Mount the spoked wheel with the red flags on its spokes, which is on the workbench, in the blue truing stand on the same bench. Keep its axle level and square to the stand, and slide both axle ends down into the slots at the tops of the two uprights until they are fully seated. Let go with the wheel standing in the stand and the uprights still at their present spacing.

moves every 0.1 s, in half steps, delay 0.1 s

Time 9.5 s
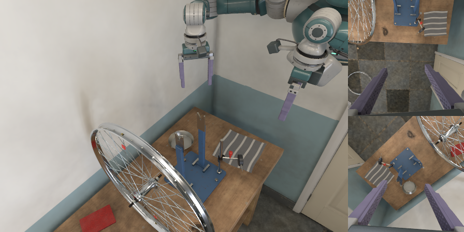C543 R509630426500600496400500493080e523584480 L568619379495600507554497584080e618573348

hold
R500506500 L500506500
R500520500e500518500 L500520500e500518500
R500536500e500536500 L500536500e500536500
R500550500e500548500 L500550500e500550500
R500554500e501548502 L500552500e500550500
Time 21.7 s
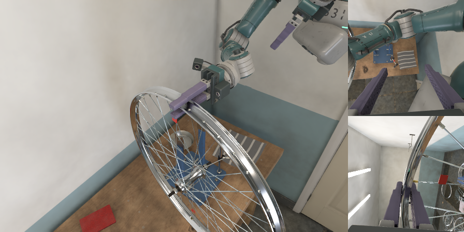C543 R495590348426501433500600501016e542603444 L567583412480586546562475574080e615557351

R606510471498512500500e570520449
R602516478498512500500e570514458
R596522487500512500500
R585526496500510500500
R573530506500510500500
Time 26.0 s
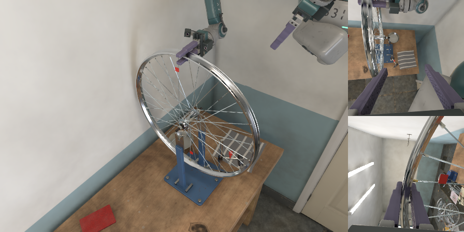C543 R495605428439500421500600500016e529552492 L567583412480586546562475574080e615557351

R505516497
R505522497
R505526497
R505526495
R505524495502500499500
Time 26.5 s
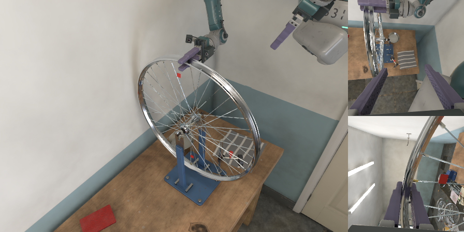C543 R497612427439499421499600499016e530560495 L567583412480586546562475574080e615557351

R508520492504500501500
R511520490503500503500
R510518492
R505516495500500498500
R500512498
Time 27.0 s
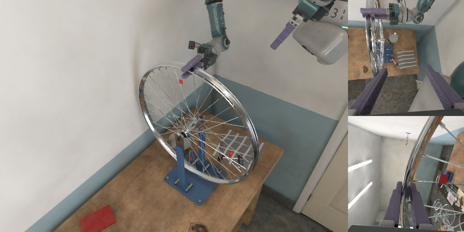C543 R499618425439500421496600502016e533568498 L567583412480586546562475574080e615557351

R500508500
R500502500
hold
hold
R500498500
R498498500499500498525
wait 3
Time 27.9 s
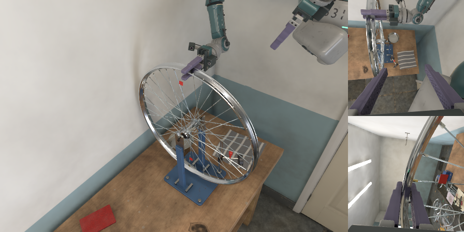C543 R498619425439500421497600503016e534569498 L567583412480586546562475574080e615557351

hold
hold
hold
hold
R501500502
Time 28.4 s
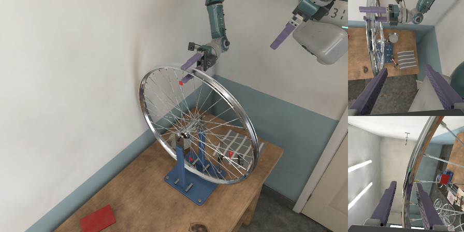C543 R498619425439500421498600502041e534569498 L567583412480586546562475574080e615557351

R508500510
R516498520
R531498541
R544494556500500502540
R554486567
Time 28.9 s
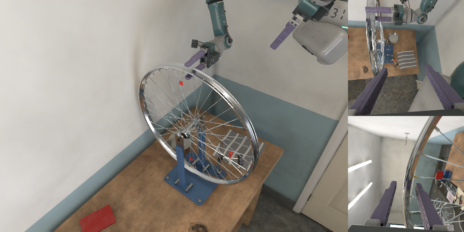C543 R503618431439501421498600502041e533567498 L567583412480586546562475574080e615557351

R556474567
R544458554
R532448537
R517452516
R509464506
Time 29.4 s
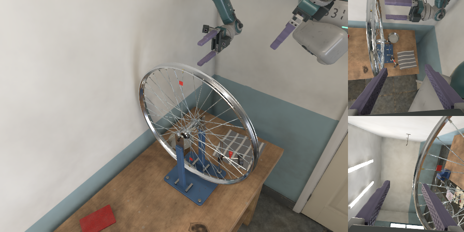C543 R514610444439501421498600503073e531559496 L567583412480586546562475574080e615557351

R502480500
hold
hold
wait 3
R502500500
hold
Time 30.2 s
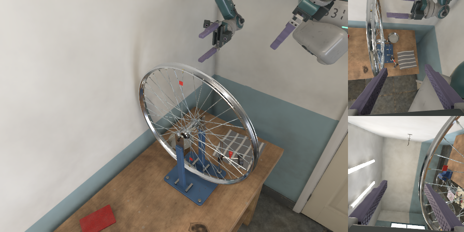C543 R514606444439500421497600502080e529555493 L567583412480586546562475574080e615557351

hold
hold
hold
hold
hold
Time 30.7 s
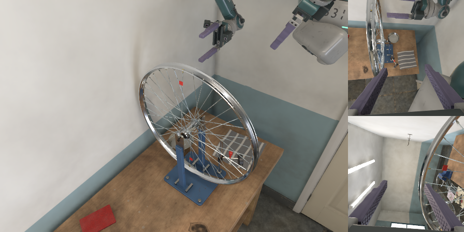C543 R514606444439500421497600502080e529555493 L567583412480586546562475574080e615557351

hold
hold
hold
hold
hold
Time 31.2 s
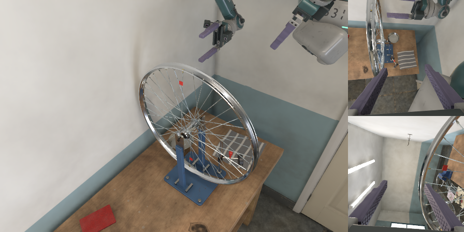C543 R514606444439500421497600502080e529555493 L567583412480586546562475574080e615557351

done
